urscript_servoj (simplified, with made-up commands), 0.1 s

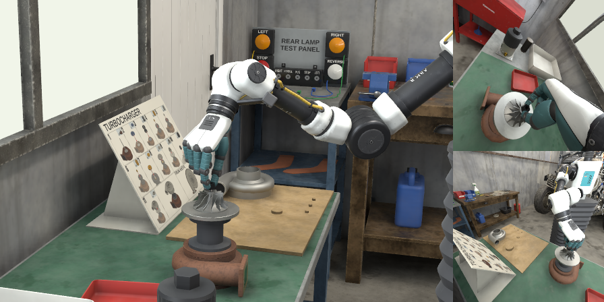R joints 40 18 82 38 -91 -31, 593 -298 208, -1 0 -100, 82 57 0, 3, tips 14 34 124, 16 60 125, 7 44 66, -10 40 59, -21 40 54. Torso joints 442. Base. Camera 1162 1075 655, -39 -89 -25, -92 40 2
servoj([0.6901, 0.3173, 1.4236, 0.6582, -1.5835, -0.5474])
rq_move(246)
set_thumb([0.014, 0.034, 0.124])
set_index([0.016, 0.060, 0.125])
set_middle([0.007, 0.044, 0.066])
set_ring([-0.010, 0.040, 0.059])
set_little([-0.021, 0.040, 0.054])
set_torso([0.442])
set_base([0.000, 0.000, 0.0000])

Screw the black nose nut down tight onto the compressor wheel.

servoj([0.6076, 0.2046, 1.5498, 0.2561, -1.5136, -0.0878])
rq_move(255)
set_thumb([0.016, 0.050, 0.118])
set_index([0.019, 0.045, 0.120])
set_middle([0.007, 0.044, 0.063])
set_ring([-0.010, 0.041, 0.057])
set_little([-0.021, 0.041, 0.052])
set_base([0.000, 0.000, -0.0004])
